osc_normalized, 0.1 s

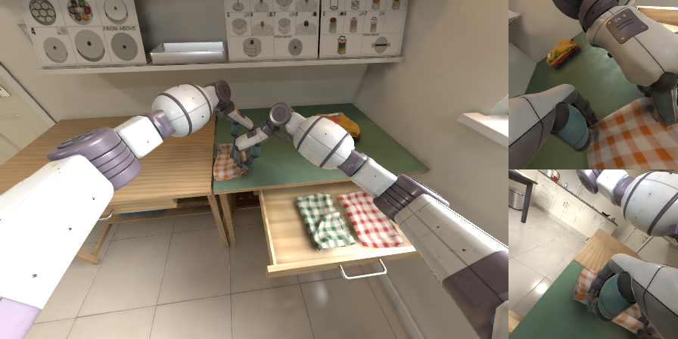R 760 -46 821, -1 17 -99, 3 99 17, 2, tips 22 49 150, 29 71 153, 6 73 153. L 904 -48 822, -1 17 -99, -7 98 17, 3, tips 22 -50 150, 30 -74 153, 6 -74 153. Base. Head -9 46. Camera 235 -12 1324, 69 -10 -72, -15 -99 0

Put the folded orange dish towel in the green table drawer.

[0.002, 0.013, 0.047, -0.006, 0.001, 0.000, 1.00, 0.000, 0.000, 0.000, 0.001, -0.007, -0.001, 0.000, 0.000, 0.000, 0.000, 0.017, 0.047, -0.008, 0.000, 0.000, 1.00, 0.000, 0.000, 0.000, 0.000, 0.000, 0.000, 0.000, 0.000, 0.000, 0.000, 0.000, 0.000, 0.000, 0.000]
